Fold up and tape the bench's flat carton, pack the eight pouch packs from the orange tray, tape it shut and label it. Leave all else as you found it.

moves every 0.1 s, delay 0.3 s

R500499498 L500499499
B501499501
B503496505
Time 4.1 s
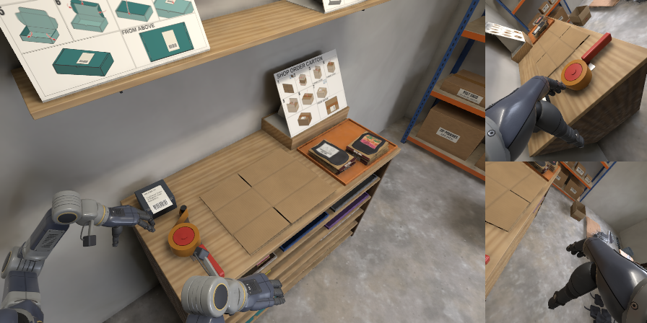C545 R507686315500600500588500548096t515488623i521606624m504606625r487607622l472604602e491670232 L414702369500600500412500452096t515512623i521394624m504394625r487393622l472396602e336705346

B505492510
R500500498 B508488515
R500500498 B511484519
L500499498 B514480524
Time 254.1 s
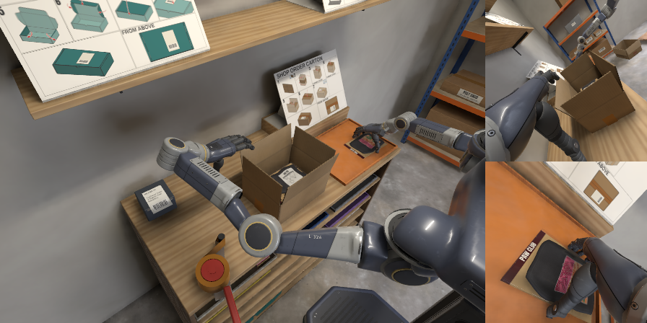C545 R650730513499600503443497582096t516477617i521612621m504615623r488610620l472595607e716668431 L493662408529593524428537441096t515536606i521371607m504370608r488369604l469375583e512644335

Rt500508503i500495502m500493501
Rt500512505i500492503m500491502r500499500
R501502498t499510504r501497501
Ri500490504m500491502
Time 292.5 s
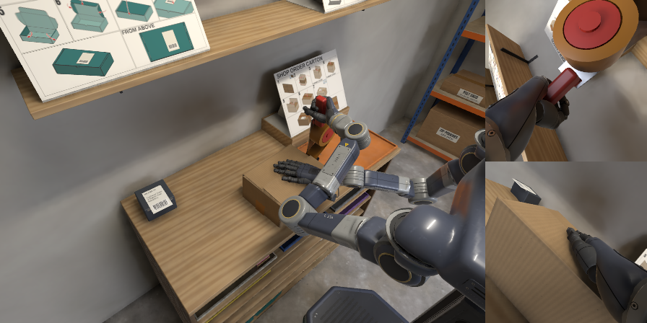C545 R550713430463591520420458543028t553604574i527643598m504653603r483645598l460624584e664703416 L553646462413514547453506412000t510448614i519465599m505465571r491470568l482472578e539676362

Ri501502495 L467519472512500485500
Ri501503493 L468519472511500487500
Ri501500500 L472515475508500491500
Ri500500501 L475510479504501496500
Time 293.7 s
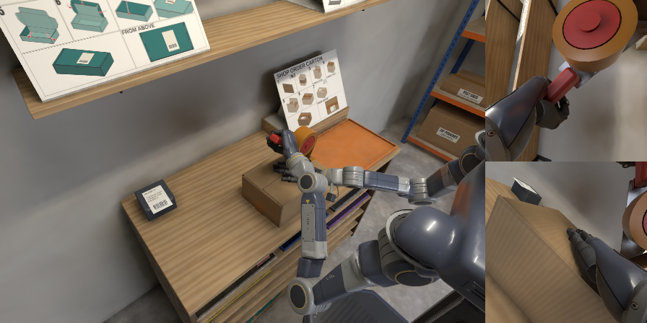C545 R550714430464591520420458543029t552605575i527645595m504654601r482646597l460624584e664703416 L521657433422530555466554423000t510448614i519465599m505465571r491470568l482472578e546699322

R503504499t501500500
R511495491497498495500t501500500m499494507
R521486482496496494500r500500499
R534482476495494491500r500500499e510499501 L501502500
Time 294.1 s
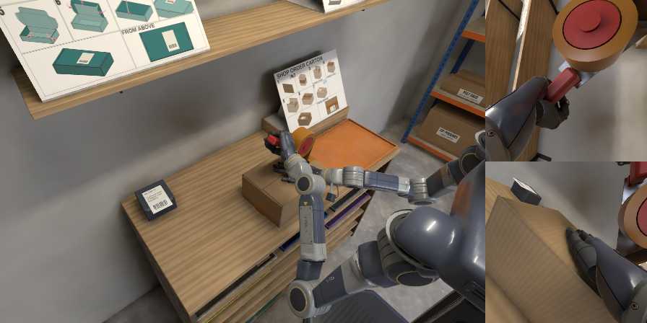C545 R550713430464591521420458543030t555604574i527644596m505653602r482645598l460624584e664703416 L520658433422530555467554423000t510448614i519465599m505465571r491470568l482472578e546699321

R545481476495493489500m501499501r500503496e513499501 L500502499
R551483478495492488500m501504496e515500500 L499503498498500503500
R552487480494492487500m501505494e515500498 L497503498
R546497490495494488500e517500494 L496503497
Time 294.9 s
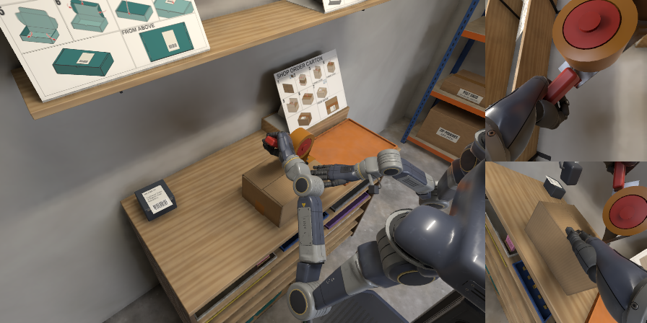C545 R583705417487599505406486531029t556604574i527643597m505653602r483642601l460624584e677705411 L518658431422530555467554423000t510448614i519465599m505465571r491470568l482472578e546699319

Rr499501498 L479506482500500501500
Ri500500499m499497504r499501498 L475506478500500501500
L474506478500500501500
Ri500499500m499496505r499501497 L474506478500500500500
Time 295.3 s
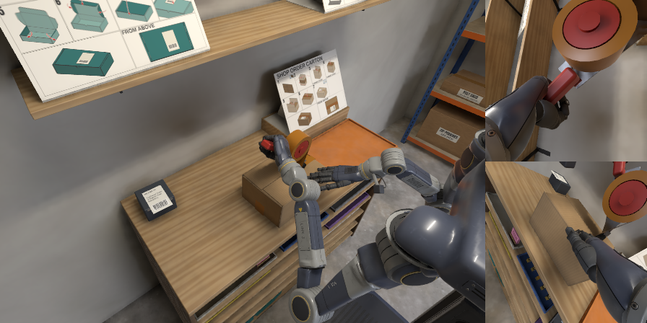C545 R586707417488599505405487530030t556604574i527644597m505656599r483644598l460624584e679705409 L513659426423531555468556424000t510448614i519465599m505465571r491470568l482472578e546699313

Ri500500501r498501497 L474506478
Rm498496505r498501497 L474506478500500501500
Rr498501497 L474505478500500500500
Rr498501496 L475505478500500501500
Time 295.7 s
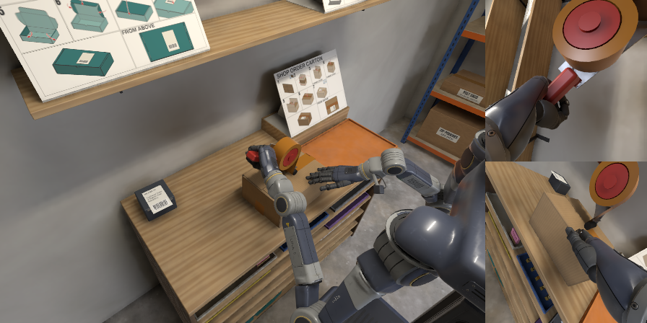C545 R585707417488599505406487530030t556604574i527644596m505655600r483645598l460624584e679705408 L502661416424532556470559425000t510448614i519465599m505465571r491470568l482472578e544695301

Rm499495506r499502495 L475504478500500501500
Ri500501499m499494506r499502495 L475503478500500501500
Rr501500501 L474503478500500501500
Ri500499500m498494506r501498504 L475503478500500500500
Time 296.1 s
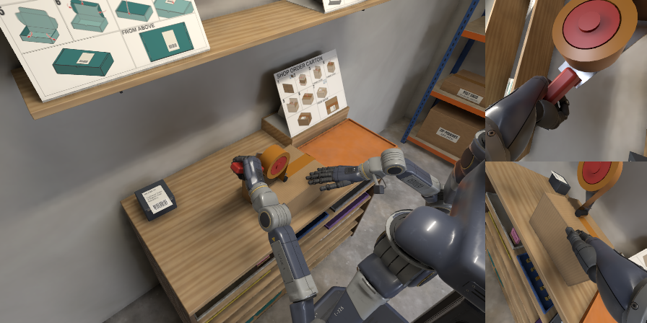C545 R585707417488599505406487530031t556604574i527644597m505656600r481645596l460624584e679705408 L491663407425533557472563427000t510448614i519465599m505465571r491470568l482472578e541687288

Ri500500499m498494507 L476503478500500500500
Ri500499501 L480504481501500500500
Rm498493507 L484504485502500500500
Ri500499501m498493508 L488503488
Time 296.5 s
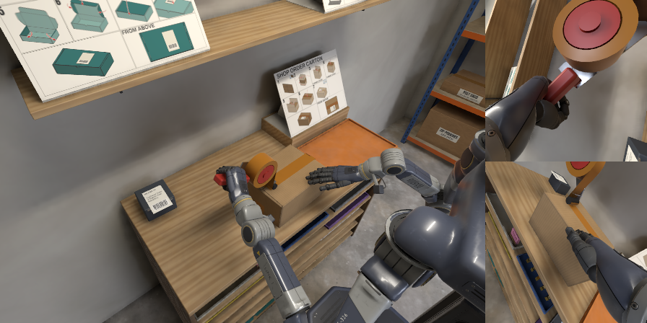C545 R585707417488599505406487530030t556604574i527644596m505655600r482645597l460624584e679705408 L481664398426534558474565428000t510448614i519465599m505465571r491470568l482472578e538678279

L490501490
Rm499493508 L493500493
R503504500m499492508 L496501496
L500500499
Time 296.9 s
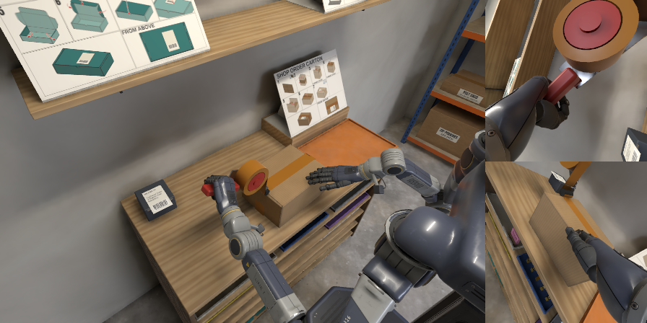C545 R585707417488599505406487530030t556604574i527643597m504655600r482645597l460624584e679705408 L473666391426533558475567430000t510449614i519465599m505465571r491470568l482472578e536668272

Rm499492508 L504500502
Rm499492509 L508499506
L511498508
Rm499491509 L511498508501500498500
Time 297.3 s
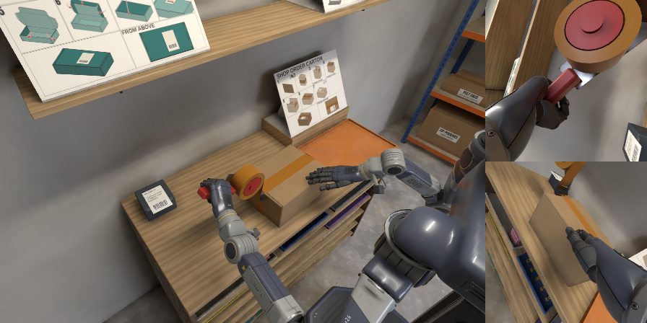C545 R585707417488599505406487530030t556604574i527643597m504654600r482644598l460624584e679705408 L471667390425532558473565429000t510449614i519465599m505465571r491470568l482472578e536666272

Rm499491509 L511498508
Rm501491509 L509500505
L506503503
Rm503492509 L505508502
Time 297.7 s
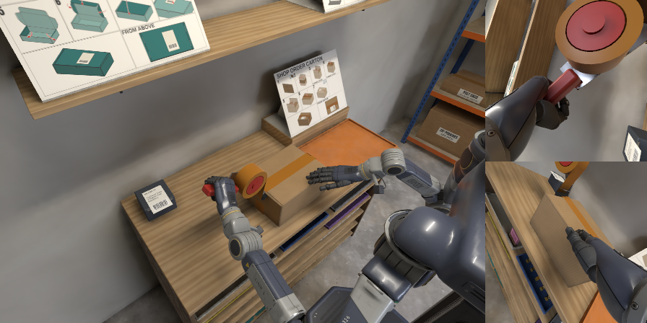C545 R585706417488599505406487531029t556604574i527643597m501654601r482644598l460624584e679705408 L474667393425532558473565429000t510449614i519466598m505465571r490470568l482472578e537671274

Rm504492509 L505513502
Rm505492509 L505516502
L504516502
Rm505491509 L504516502
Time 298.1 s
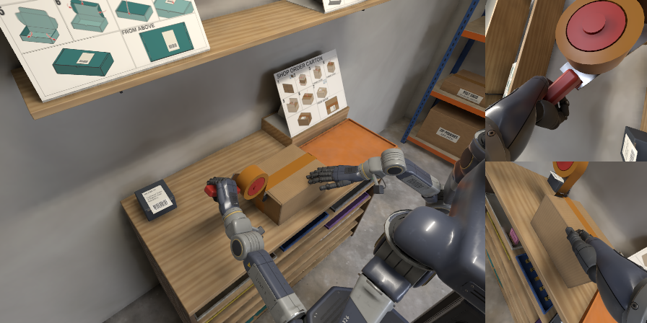C545 R585706417487599505406486531029t556604574i527643597m501654602r482644598l460624584e679705408 L475671393425532558472564429000t510449614i519466598m505465571r490470568l482471578e538673275

L505516502
Rm505491509 L505510502
Rm505492508 L502503500
Rm506492508 L492493491
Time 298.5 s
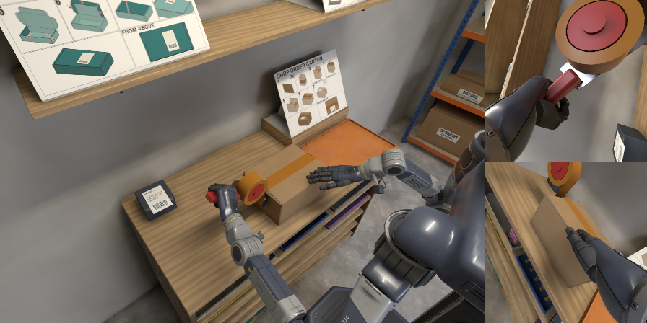C545 R585706417487599505406486531029t556604574i527643597m503653602r482644598l460624584e679705408 L475678394425532558472564429000t510449614i519466598m505465571r490470568l482471578e539675275

L480482481
L477469477502499496500
L481458481
L485450485
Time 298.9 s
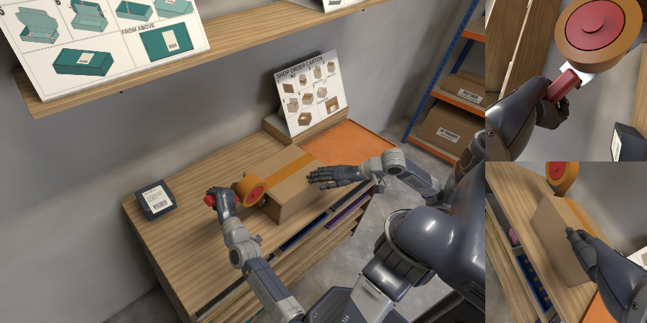C545 R585706418487599505406486532029t556604574i527643597m504653602r482644598l460624584e680705408 L473678391425532558472565429000t510449614i519466598m505465571r490470568l482471578e539674275

L488451488501500498500
L494468493
Rm505491509
hold
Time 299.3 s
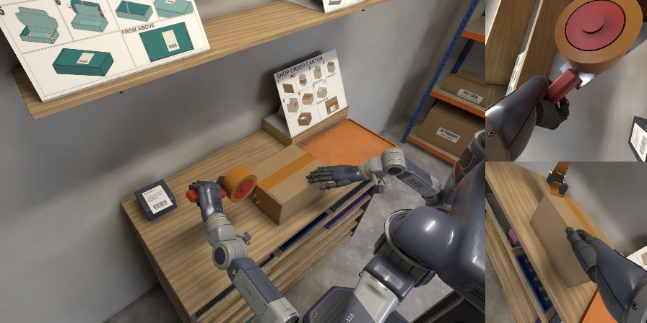C545 R585706418487599505406486532029t556604574i527643597m504653602r482644598l460624584e679705408 L464660383426533558474566430000t510449614i519466598m505465571r490470568l482471578e534657269

hold
hold
hold
L502498500
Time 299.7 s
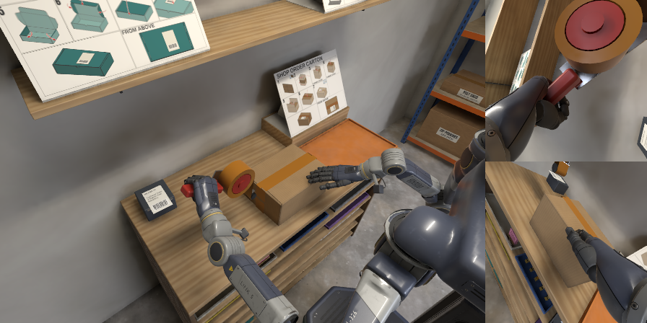C545 R585706418487599505406486532029t556604574i527643597m504653602r482644598l460624584e679705408 L463655382426533558474566430000t510449614i519466598m505465571r490470568l482471578e532650267

L503498500
hold
hold
hold
hold
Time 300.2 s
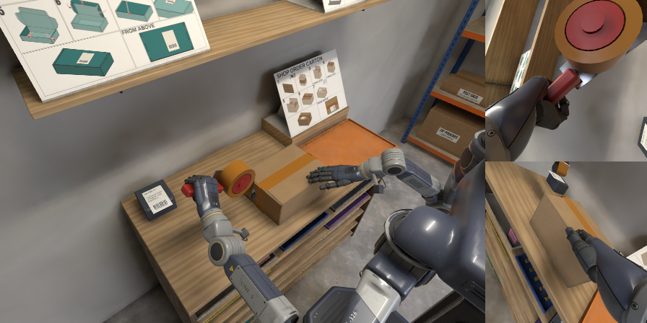C545 R585706418487599505406486532029t556604574i527643597m504653602r482644598l460624584e679705408 L463655382426533558474566430000t510449614i519466598m505465571r490470568l482471578e533651267

L501499500500500498500
L500501499499498497500
L499504498498497497500
L498506497498496496500
L497508497497494495500
L496509496496493494500
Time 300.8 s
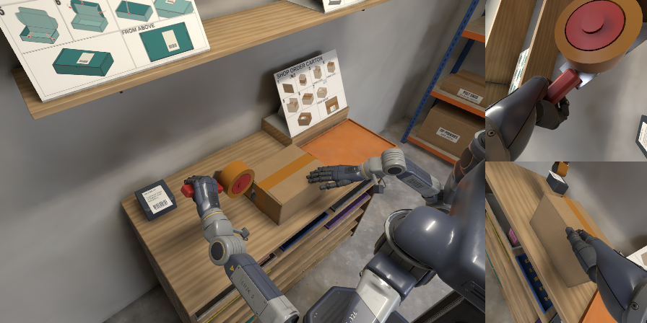C545 R585706418487599505406486532029t556604574i527643597m504653602r482644598l460624584e679705408 L462656382425534557476566428000t510449614i519466598m505465571r490470568l482471578e533651267

L496511495495492493500
L496512493494491491500
L497514492494490490500e502512503
L497514490494488489500e502514504
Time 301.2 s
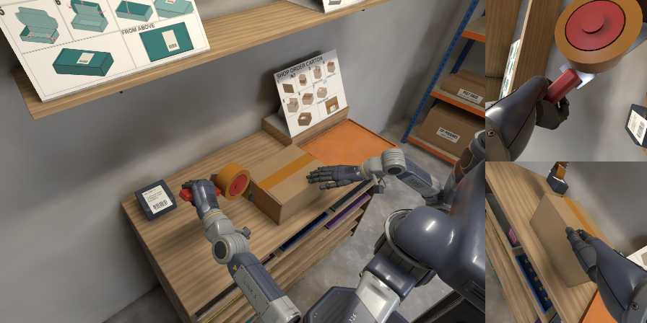C545 R585706418487599505406486532029t556604574i527643597m504653602r482644598l460624584e679705408 L460661380422542547487562423000t510449614i519466598m505465571r490470568l482471578e533654268

L498515489494487488500e500512505
L498516487494486487500e499510506
L499517486494486486500e498511508
L501518485494485485500e497511510
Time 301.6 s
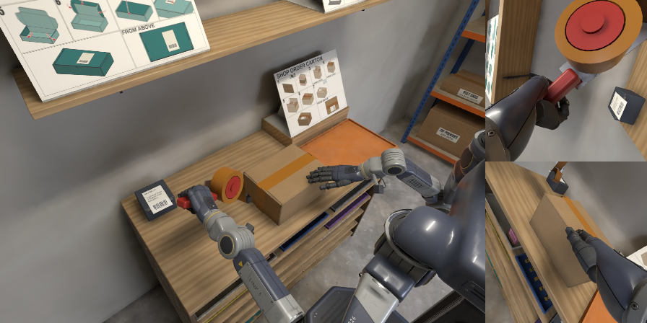C545 R585706418487599505406486532029t556604574i527643597m504653602r482644598l460624584e679705408 L458668376423556529508555417000t510449614i519466598m505465571r490470568l482471578e534660269

L502519483495483483500e496512513
L503520482496482481500e496514515
L506522480496481480500e497517517
L509524478497479478500e497518519
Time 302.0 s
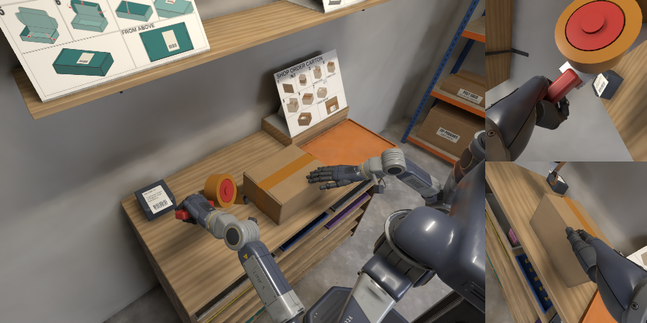C545 R585706418487599505406486532029t556604574i527643597m504653602r482644598l460624584e679705408 L457679367434575504541540418000t510449614i519466598m505465571r490470568l482472578e534667274

L512526475499476476500e500521520
L517531472502473474500e505524520
L526537468505470471500e513529518
L535540465508468471500e523534515
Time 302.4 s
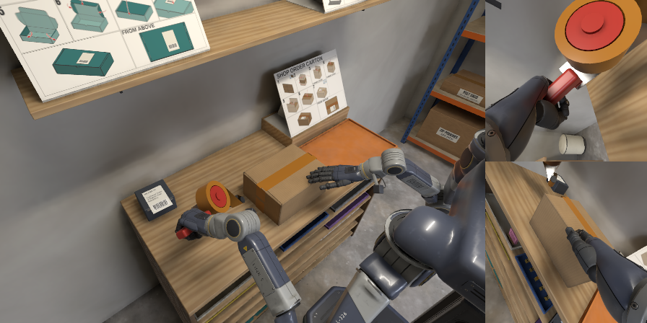C545 R585706418487599505406486532029t556604574i527643597m504653602r482644598l460624584e679705408 L461689358458590485570521431000t510449614i519466598m505465571r490470568l482472578e533673280

L540538467509470475500e532536512
L540531473510474480500e537534508
Rm505491509 L537525480509479485500e537530509
L534520485508484490500
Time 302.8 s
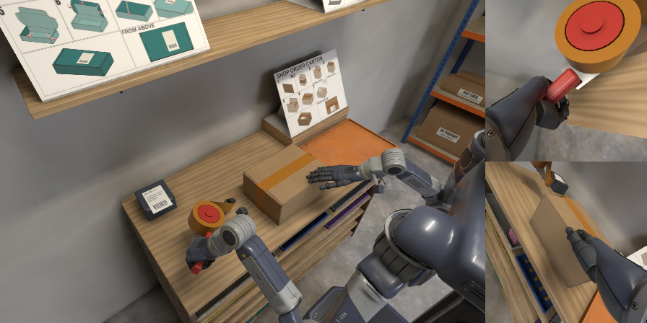C545 R585706418487599505406486532029t556604574i527643597m504653602r482644598l460624584e679705408 L477708342510599486596487475000t510449614i519466598m505465571r490470568l482472577e543690289

L531515488507487493500
L528512490506489494500e535520514
L525510492506491495500e533517517
L521507495505493497500e529514515
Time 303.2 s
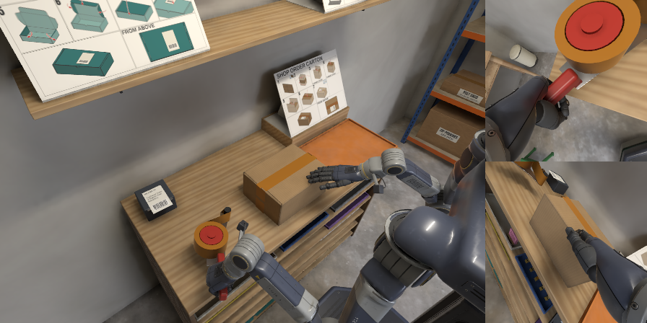C545 R585706418487599505406486532029t556604574i527643597m504653602r482644598l460624584e679706408 L492718336527596501596473497000t510449614i519466598m505465571r490470568l482472577e555699293

L518505495504494498500e525511513
L516504496504495498500e522509513
Rm504491510 L513502497503496499500e519507511
L510501498502498499500e515505509
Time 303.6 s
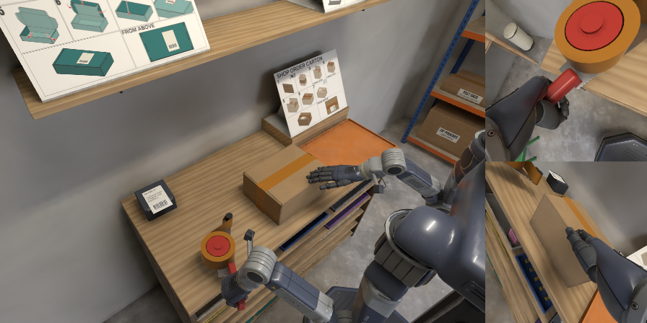C545 R585706418487599505406486532029t556604574i527643597m504653602r482644598l460624584e679705408 L502722334533594511594466507000t510449614i519466598m505465571r490470568l482472577e568705299

L508501498502498499500e512504507
Rm504492508 L505500500502499501500e510503505
Rm504491509 Le507502503
Rm504492508 L500498500502500502500
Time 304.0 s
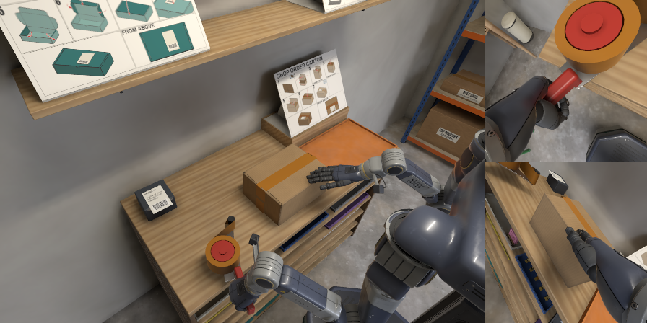C545 R586706418487599505406486532029t556604574i527643597m504654602r482644598l460624584e679705408 L508724333536592516592462512000t510449614i519466598m505465571r490470568l482472577e576708305

L500498499
hold
L501498499501500502500
L500506500
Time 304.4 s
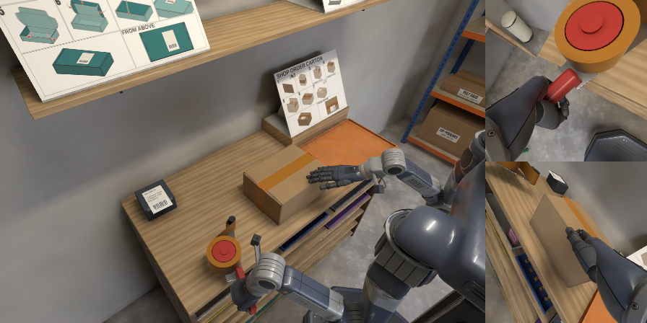C545 R585706418487599505406486532029t556604574i527643597m504654602r482644598l460624584e679705408 L508724333534592517592463512000t510449614i519466598m505465571r490470568l482472577e577708305

L500520500502501502500
L500528500503502502500e523505526
L500528499e522503526
L501523500502501503500
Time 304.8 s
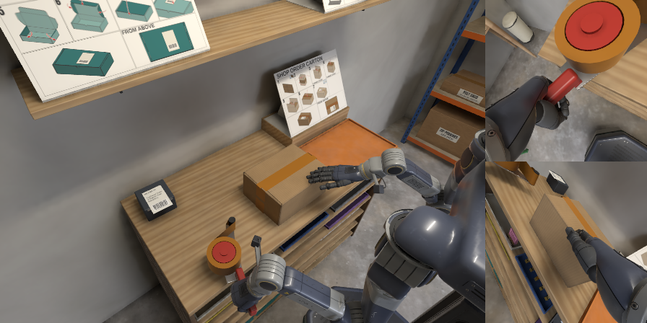C545 R585706418487599505406486532029t556604574i527643597m504654602r482644598l460624584e679705408 L508728333534593517593464511000t510449614i519466598m505465571r490470568l482472577e581709309

L501515500
L500507499
L500501499501500501500
hold
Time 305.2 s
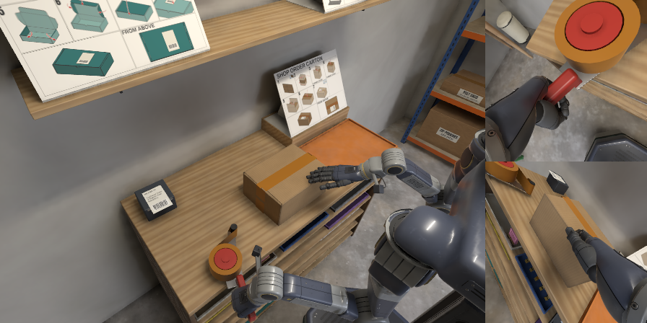C545 R586706418487599505406486532029t556604574i527643597m504654602r482644598l460624584e679705408 L508739333533593518593465509000t510449614i519466598m505465571r490470568l482472577e588710317

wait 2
Rm504492508
L499499500
Rm504491508
L500498500
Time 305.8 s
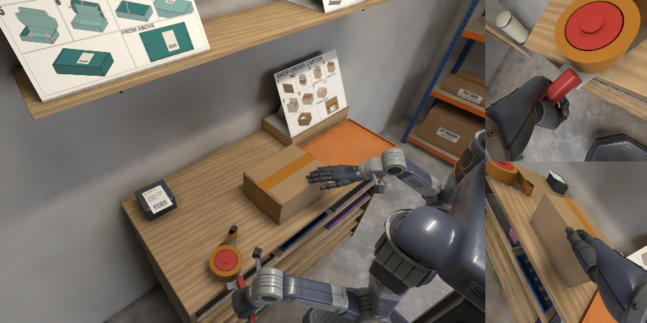C545 R586706418487599505406486532029t556604574i527643597m504654602r482644598l460624584e679705408 L508740333533593518593465509000t510449614i519466598m505465571r490470568l482472577e588710317

hold
Rm504490509
Rm504491508
Rm504492508 L500499500500500500500t503492496i499504495m500501497r500500499l502501498
Rm504493508 Lt501500500i500501500m500500499r500500499l500501500
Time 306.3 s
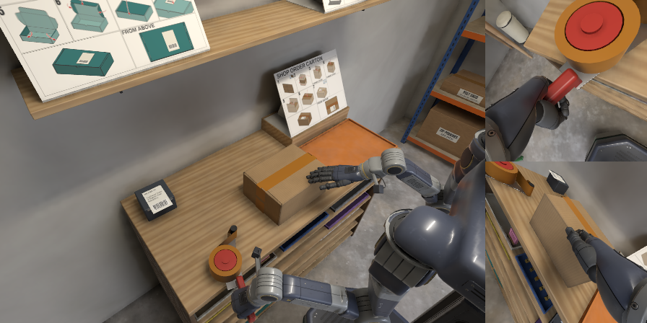C545 R585707418487599505406487532029t556604574i527643597m504653601r482644598l460624584e679705408 L508740333533593518593465509000t510449614i519466598m505465571r490470568l482472577e588710317

Rm504493508 Lt499502500i501498501m500499501r500499500l499499500
Rm504492509 L501499499t499503500i501497501m500498501r499498500l500498500
Rm504490511 Lt499503500i501497501r499498500l500498500
Lt498513504i501491510m500492517r499492519l497487515
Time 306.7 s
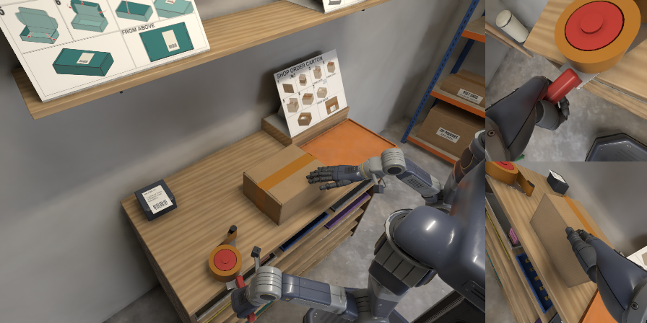C545 R586707418488599505406487532030t556604574i527643597m504654600r482644598l460624584e679705408 L508740333534593517593465509000t509451615i520464600m505465572r491470569l480472579e587710316

Lt501529508i502469522m500469542r498467544l495465530
Lt503541508i503441521m499440546r497444546l490438523
Rm504490510 Lt506543504i501447511m499443528r499448529l495445507
Lt500537496i499465498m499460505r500456506l501462490
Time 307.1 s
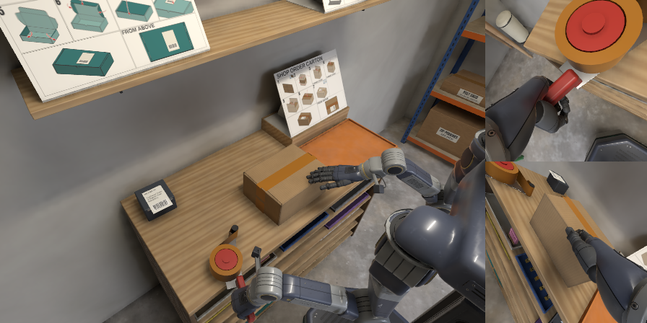C545 R586707418487599505406486532029t556604574i527643597m504654601r482644598l460624584e679705408 L508739333533593518593465509000t508460617i521456608m505461585r490466582l479461591e587710316

Lt502526493i498479492m500473494r500469495l500477487
Rm504490510 Lt501523489i498478487m500474488r500469487l500476481
Lt503520488i499478486m500482490r500474485
Lt501514489i500487490
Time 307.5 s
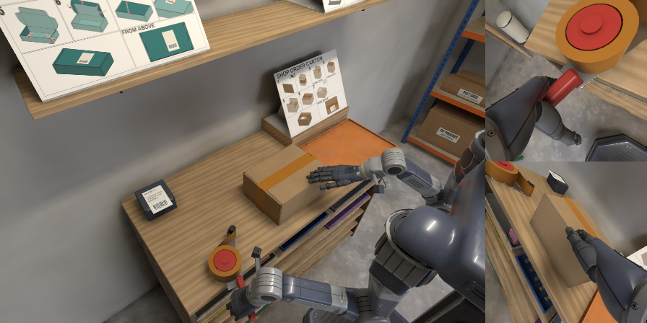C545 R586706418487599505406486532029t556604574i527643597m504654602r482644598l460624584e679705408 L508740333533593518593465509096t511512622i522395623m504397623r488401621l471399604e588710316

Lt502506494i500494494m500493495
R502503498m504489510 L500499500t502498501i500505504m500502502r500504503l501502502
R508488502499500497500 L497488498t501495505i500504504m500504504
R517471508499501498500 L492475495t500494505i500504504r500505504
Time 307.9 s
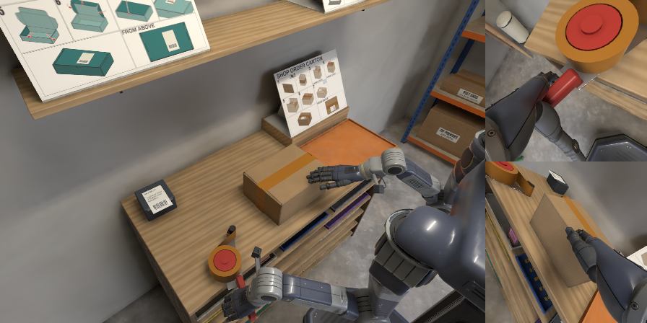C545 R585706418487599505406486532029t556604574i527643597m504654602r482644598l460624584e679705408 L508740333533593518593465509096t514535608i521372609m504375612r488371606l470379588e588710316

R532474521500504500500m500495505e499504490 L486459491i500501501m500499500r500503503
R545487532501506502500m497505495e495518436 L482447489t500501499i500502502m500501501r500501501e452491470
R553496536502508503500m496508492e480518415 L481442489500500501500t500497501i500503502r500501501e447485472
R556498538503508503500m497508493e473508436 L481443493499500503500t500489505i500508504m500506502e448481475
